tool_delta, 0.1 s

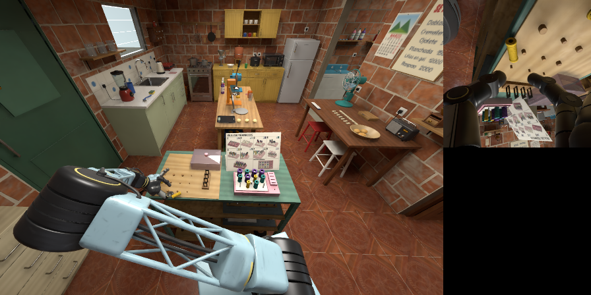R -326 794 532, 41 84 35, -41 -17 89, 35, tips 0 -30 176, 30 125 157, 0 28 178, -30 124 157. Base. Head -15 41. Camera 1767, 0 65 76, 100 0 0

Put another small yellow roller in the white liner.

R520495523493499490501t500500500i500500500m500500500r500500500 B500500500
